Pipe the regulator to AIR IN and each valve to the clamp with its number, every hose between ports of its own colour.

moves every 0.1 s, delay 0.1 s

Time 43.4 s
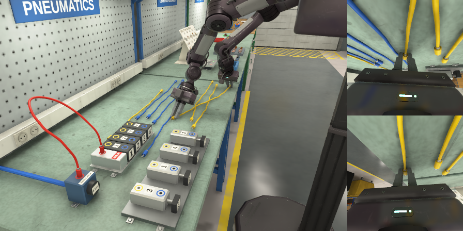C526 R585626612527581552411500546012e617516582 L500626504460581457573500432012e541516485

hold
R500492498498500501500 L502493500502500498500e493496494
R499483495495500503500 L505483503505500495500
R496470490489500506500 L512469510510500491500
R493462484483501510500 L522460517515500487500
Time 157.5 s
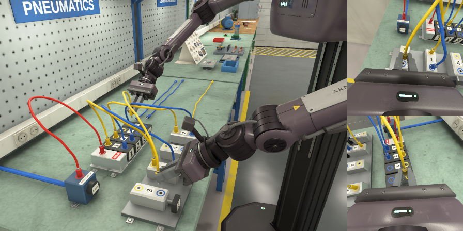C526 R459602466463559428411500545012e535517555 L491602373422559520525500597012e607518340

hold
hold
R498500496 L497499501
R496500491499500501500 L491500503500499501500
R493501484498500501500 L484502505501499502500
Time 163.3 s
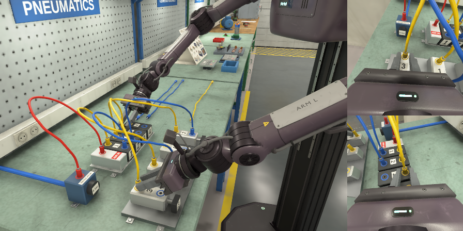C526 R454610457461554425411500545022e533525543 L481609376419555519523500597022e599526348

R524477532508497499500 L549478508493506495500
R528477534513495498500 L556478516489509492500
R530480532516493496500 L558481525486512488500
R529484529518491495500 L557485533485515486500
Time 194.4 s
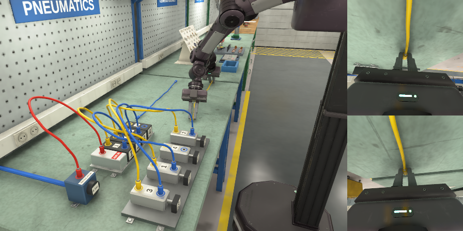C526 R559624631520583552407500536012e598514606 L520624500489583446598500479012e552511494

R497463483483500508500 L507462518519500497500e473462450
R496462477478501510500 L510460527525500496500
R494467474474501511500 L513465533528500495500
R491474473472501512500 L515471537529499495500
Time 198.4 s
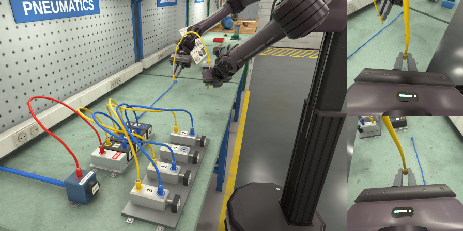C526 R495595549471564429407498536012e578510621 L536590511476557579596503526012e578509396

B519511573
B518510569
B516509563
B514508555
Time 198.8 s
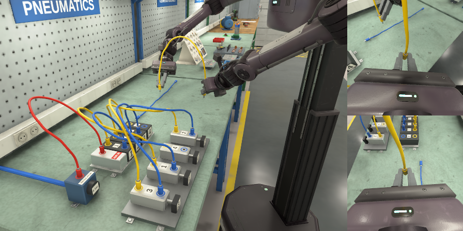C526 R481595512487564424401498516012e548510601 L531590484460557572589503546012e595509381

B512507545
B509505534
B506503523
B503501511
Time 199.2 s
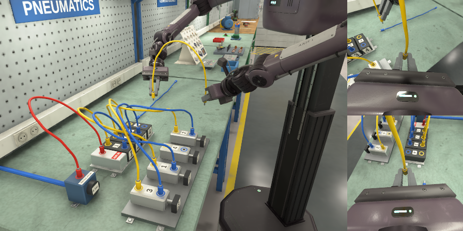C526 R478595492495564423400498504012e534510588 L530590469452557567583503556012e606509374

hold
hold
hold
hold
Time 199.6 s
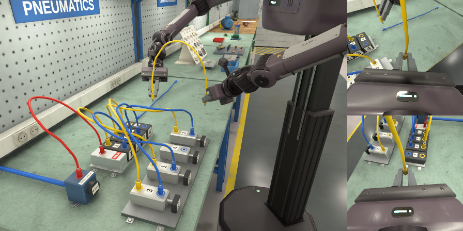C526 R478595492495564423400498504012e534510587 L530590469452557567583504556012e606509374

hold
hold
hold
hold
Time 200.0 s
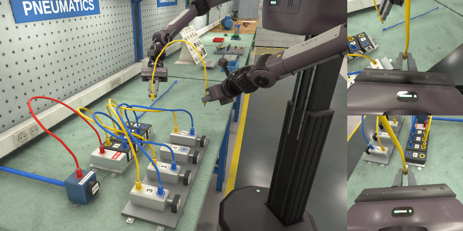C526 R478595491496564423400498504012e533510587 L530590469452557567583503556012e606509374

hold
hold
hold
R500499499499503499500 L501498492500497500500
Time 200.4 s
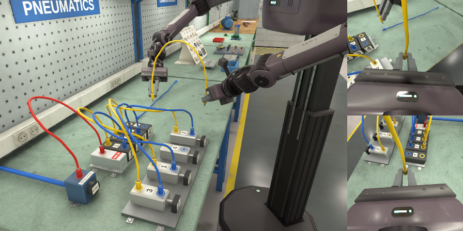C526 R478595492495564423400498504012e533510587 L530590469452557567583503556012e606509374

R497499498498507499500 L500496482500493499500
R494498496497512498500 L498493468499488499500
R489497491496517498500 L494493456499482498500
R485499485498519499500 L487498447498476498500
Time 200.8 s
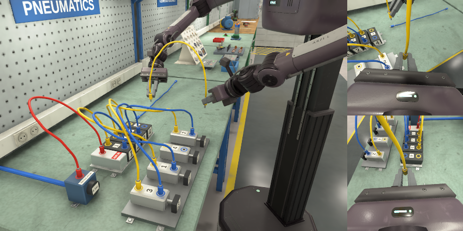C526 R474595490484561422402502522012e535513588 L528588456442559556571502571012e615506371

R481500480500519500500 L479504443497473498500
R480502479500518501500 L470509445498473499500
R482505482500515502500 L465515451500475500500
R488509487500511502500 L466521462502480501500e482514508
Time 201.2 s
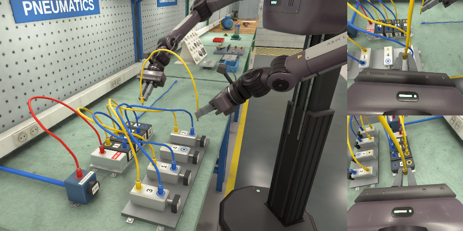C526 R466596481464560429411501546012e535519582 L516592432426561529538503592012e617508371

R493512493499507502500 L472524473503485502500e480516510
R497511498499504502500 L484522485503492502500
R500509500 L494517495501497501500
L500508499
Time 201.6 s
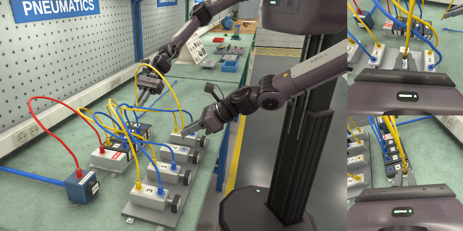C526 R464602479457559432415500553012e535523579 L508601423421559520524500597012e611513374

L502502500500500500500
hold
hold
hold
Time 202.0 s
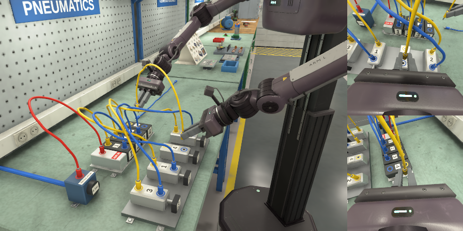C526 R464602479457559431415499552012e535523578 L508602423421559520524500597012e611514374

hold
R501499501 L500499502
R500499502 L500498502
hold
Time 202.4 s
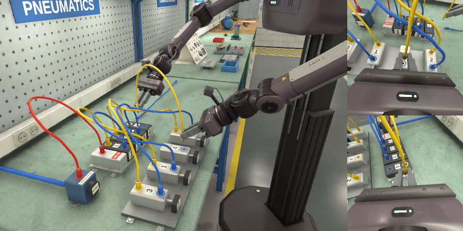C526 R464602479458559431415500552012e535523578 L507602423422559520524500597012e611514374

L501499501
hold
hold
R499500496499500500500 L497500502
R497501492 L491501503
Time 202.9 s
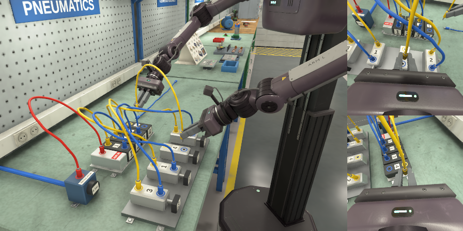C526 R463602478458559431415500552012e535523578 L507602424421559520524500597012e610514374

R493502486 L484502504
R489503480 L479503505499500499500
R488506478 L477506506
R490508481 L480508506
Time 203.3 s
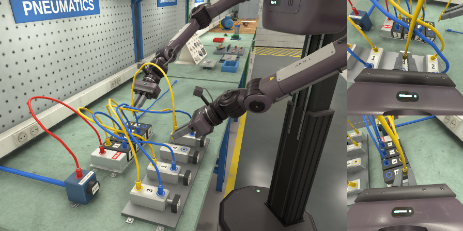C526 R459604470458559431415500552012e532526568 L498604426422560519524500597012e603517378

R494508488 L488508505
R498507495 L495508503
R501507500 L500507501
R502507501 L502507500
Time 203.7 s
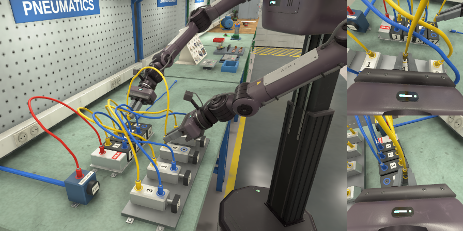C526 R457608466458559431415500552012e532528562 L494608427422560519524500597012e600520381

R502507501500501500500 L502507500500500499500
R502508502501501499500 L502508499499500498500
L502508499
R502506502
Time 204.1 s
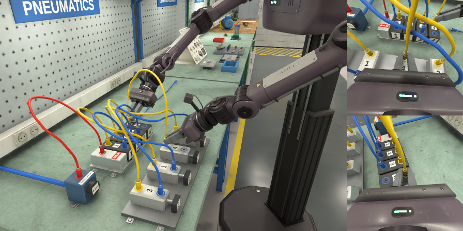C526 R457610467457558431415500553012e532529560 L494610427422560519524500597012e599521382

hold
hold
R503509503503500499500 L503508499499500498500
R503513503503500498500 L504511498499500497500
R503516504503500497500 L505515498
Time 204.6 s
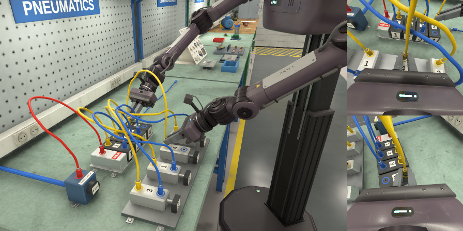C526 R456610467457558431415500553012e532529559 L494610427422560519524500597012e599521382

R504518505504500497500 L506518498498500495500
R504523506505501497500 L506522498
R505526507506501496500 L507525497498500493500
R505525507 L507523497
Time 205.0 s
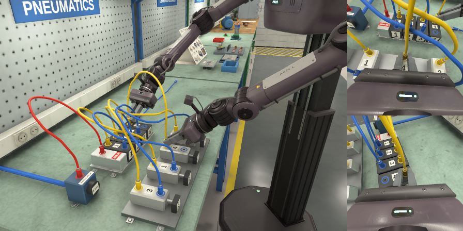C526 R456612467456558432416500554012e533530557 L494612427422560519524501597012e598522384

hold
hold
hold
hold
R504514505504500497500 L505514498498500496500
